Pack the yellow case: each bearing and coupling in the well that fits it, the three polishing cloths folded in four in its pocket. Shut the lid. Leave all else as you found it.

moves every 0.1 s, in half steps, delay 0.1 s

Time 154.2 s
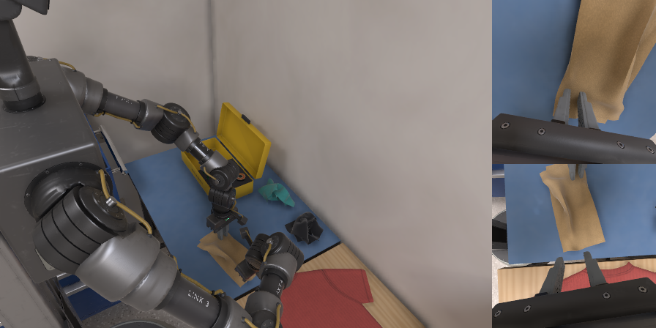C541 R510745407487593535576487564034e509675323 L487767457501600500431500428014e446658482

L508456494494470492500
L508470488496464493506
L509482484498462493500
L507488481500462494503
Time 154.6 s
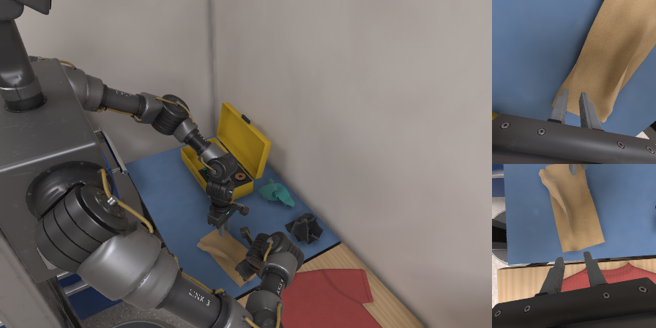C541 R510745408487593535576487564034e509675323 L489760456507600498450501413020e444656489

L509492482501462496500
L509494482501462496503
L511494482499462496500
L509492482499462496503
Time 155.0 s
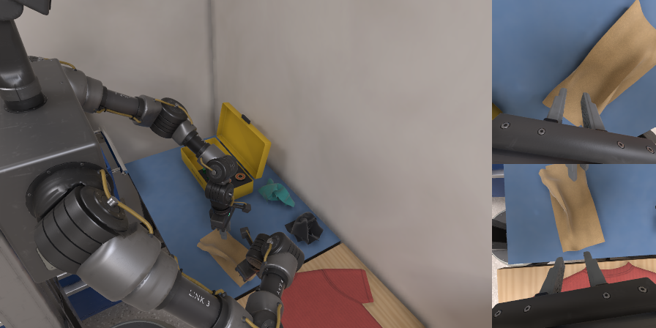C541 R511745407487593535576487564034e509675323 L491759452510600500472503404026e444658487

L509492482500462494500
L510492480500462494504e504506487
L509492482499462496500e504506485
L509492482501462496503
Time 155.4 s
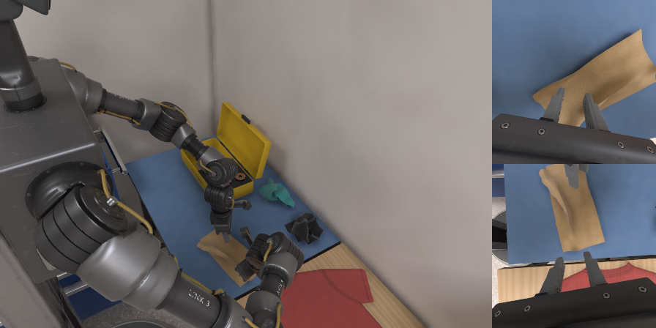C541 R510745407487593535576487564034e509675323 L493757449513599503499503400033e443660485

L509494482501462496500
L510492480500462494503
L509492482500462494500
L507492481499462496503
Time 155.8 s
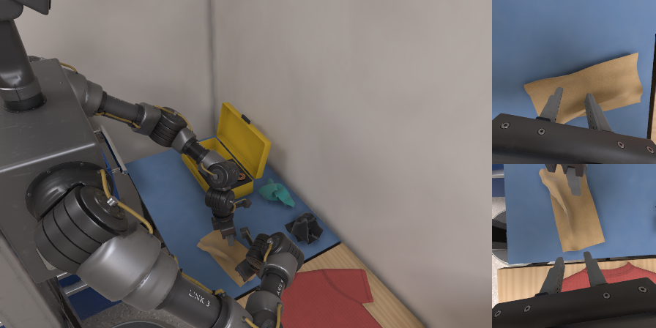C541 R510745407487593535576487564034e509675323 L495756445515599506526502403039e444663481

L509492482501462496500
L509492484501462496500
L507494483501468496500
L506494487499472496504
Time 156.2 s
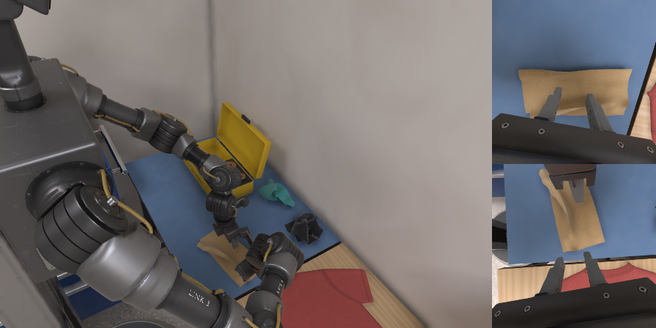C541 R511745407487593535576487564034e509675323 L496754441516598511551501414042e444665476

L505496491499478496500e506500485
L504498493501484498500
L504498495501490498500
hold
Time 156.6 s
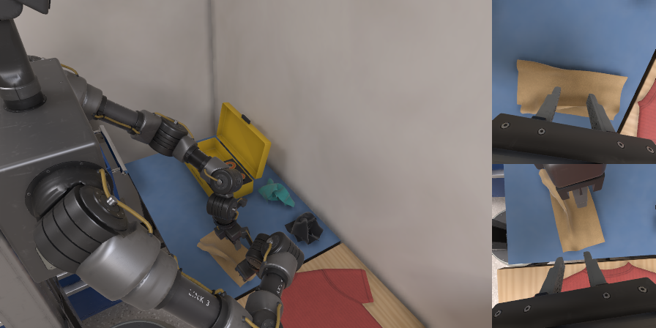C541 R510745407487593535576487564034e509675323 L498753439516598513563500422046e445666472

L498500499500500500500
hold
hold
L499512502495498505500
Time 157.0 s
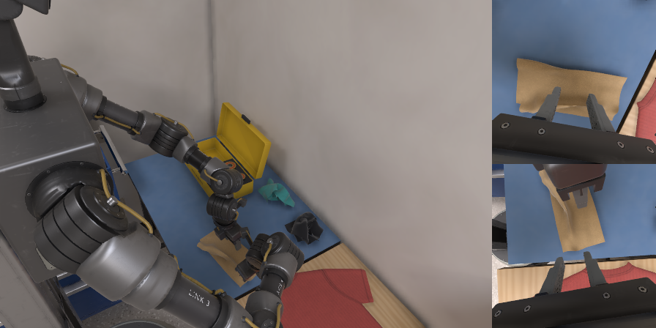C541 R510745407487593535576487564034e509675323 L497753439516598513563500422046e445666472

L498526501490496512500
L496536501487494517500
L494538498485494517500
L496538501486494515500
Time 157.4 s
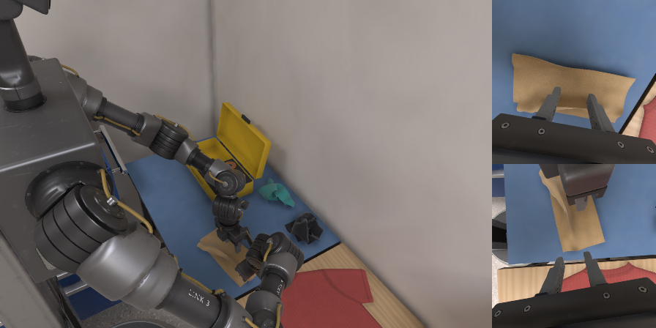C541 R510745407487593535576487564034e509675323 L497759439507600507565500424046e446666470

L496536501489496511500
L498530501494498507500
L500526500
L500520500
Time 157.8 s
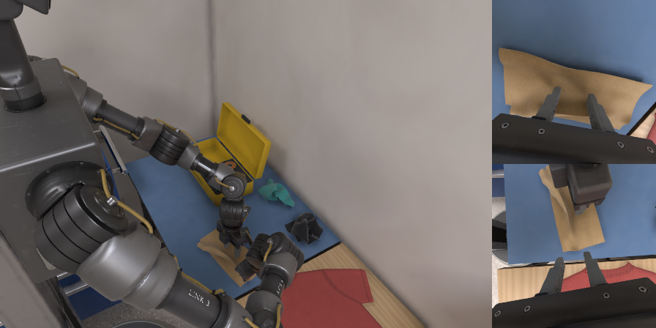C541 R510745407487593535576487564034e509675323 L496766439500600500567500426046e447666463

L500516500500500500500
hold
hold
hold
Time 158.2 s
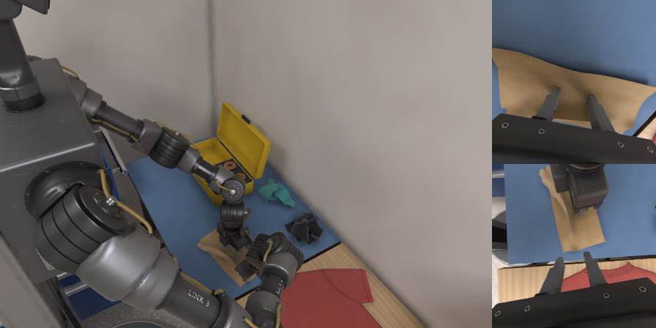C541 R510745407487593535576487564034e509675323 L496768439500600500567500426046e448667460

L500504500500500500496
hold
hold
hold
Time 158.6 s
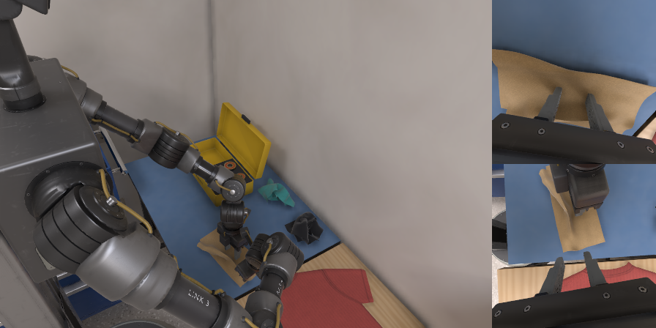C541 R510745407487593535576487564034e509675323 L496768439500600500567500426042e448667460

L498504501500500500494
hold
hold
hold
L499504502500500500495
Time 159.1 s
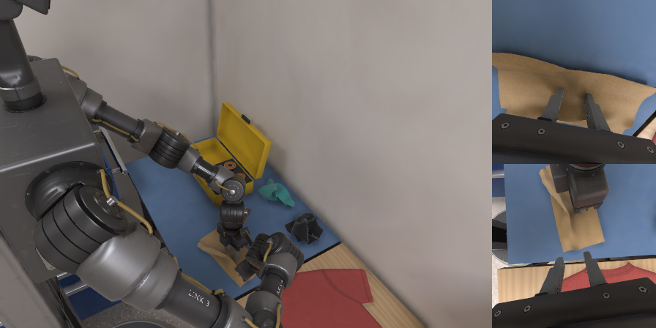C541 R510745407487593535576487564034e509675323 L496768439500600500567500426036e448667460

hold
L500504500
hold
L500504500500500500494
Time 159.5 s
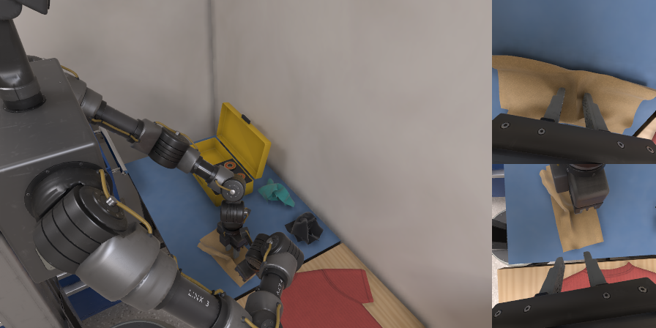C541 R510745407487593535576487564034e509675323 L496768439500600500567500426032e448667460

hold
hold
hold
L498504501500500500495
hold
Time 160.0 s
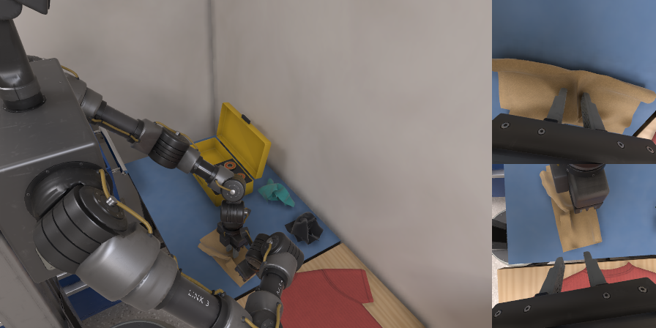C541 R510745407487593535576487564034e509675323 L496768439500600500567500426021e448667460

hold
hold
L498504501500500500494
hold
L500504500
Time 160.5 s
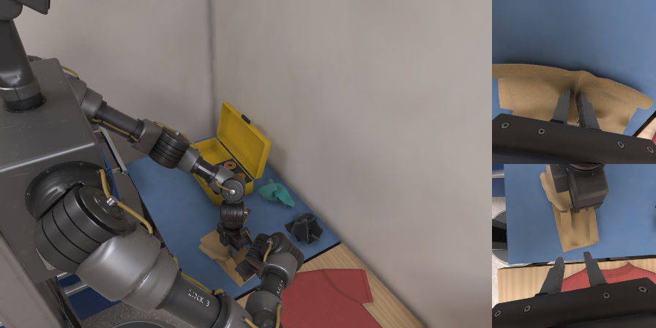C541 R510745407487593535576487564034e509675323 L496768439500600500567500426015e448667460

hold
L500504500500500500495
hold
hold
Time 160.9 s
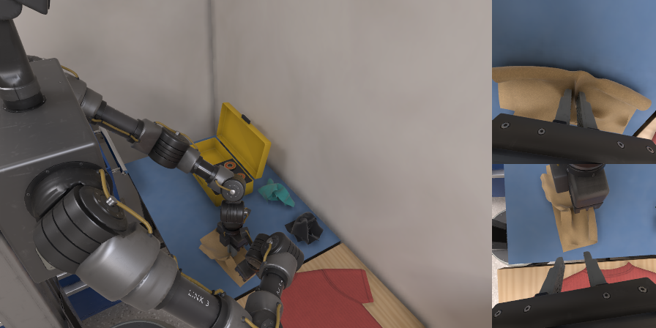C541 R510745407487593535576487564034e509675323 L496768439500600500567500426011e448667460

hold
L498504499500500500497
L498504499500500500504
L498504501
hold
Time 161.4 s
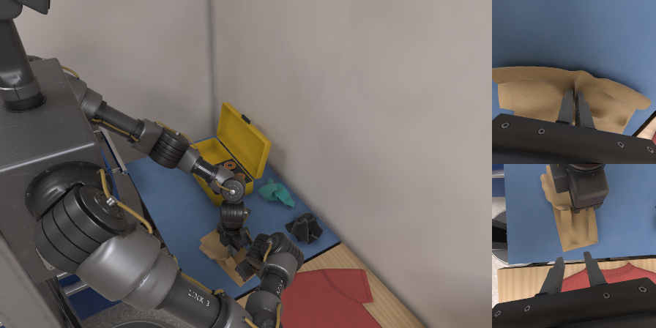C541 R510745407487593535576487564034e509675323 L496768439500600500567500426006e448667460

L498504501500500500490
hold
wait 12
L498504501502500501510
L498504501502500501507
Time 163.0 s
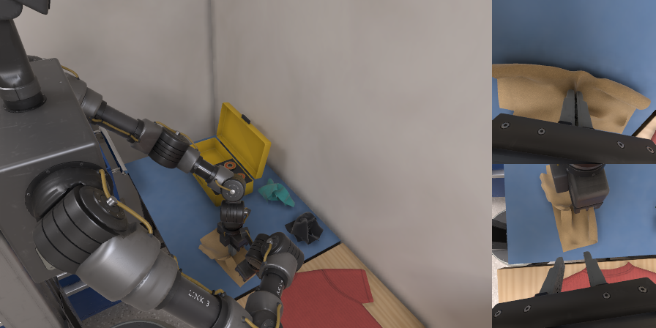C541 R510745407487593535576487564034e509675323 L496768439500600500567500426001e448667461

hold
hold
L498504501500500500508
hold
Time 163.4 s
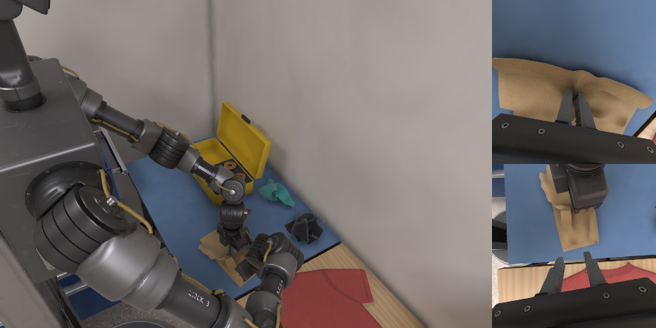C541 R510745407487593535576487564034e509675323 L496768439500600500567500426007e448667460

hold
hold
L499504502499500502508
hold
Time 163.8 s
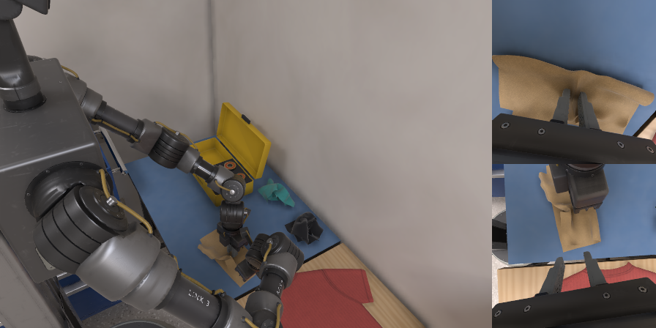C541 R510745407487593535576487564034e509675323 L496768439500600500567500426023e448667460

L500504500500500500508
hold
L498504499500500500508
hold
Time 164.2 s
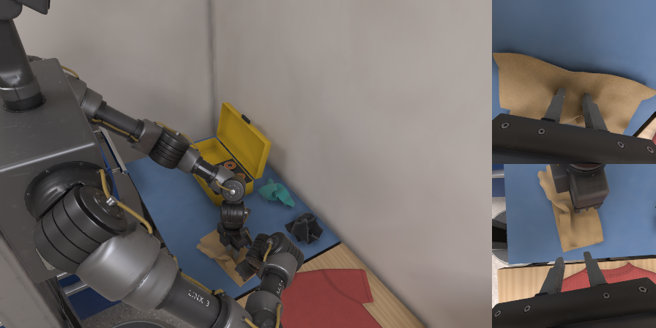C541 R510745407487593535576487564034e509675323 L496768439500600500567500426037e448667460

L498504499500500500508
hold
L498504501500500500508
hold
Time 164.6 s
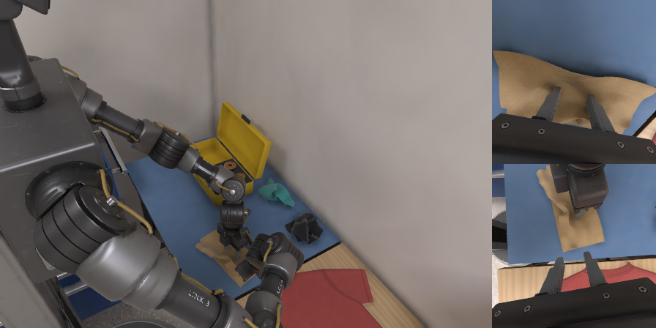C541 R510745407487593535576487564034e509675323 L496768439500600500567500426052e448667460

hold
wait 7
L497486503500500500497
L494470507500500500491
L485464519500500500492
